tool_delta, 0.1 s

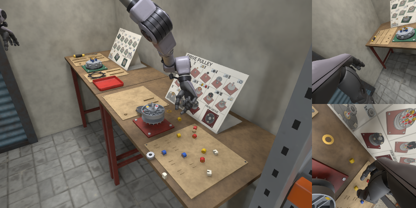R 118 507 820, -44 56 -71, 75 66 6, 13, tips 15 27 124, 22 66 125, 5 43 74, -11 40 66, -27 37 60. L -931 334 1314, 0 100 0, 7 0 -100, 96, tips 15 12 123, 26 -105 124, 5 -106 125, -16 -106 122, -40 -102 103. Base. Camera 594, 0 50 87, 100 0 0

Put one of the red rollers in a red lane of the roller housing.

R492522509491525544501t500499500i500500500m500500500r500500500l500500500 L500500500 B500500500
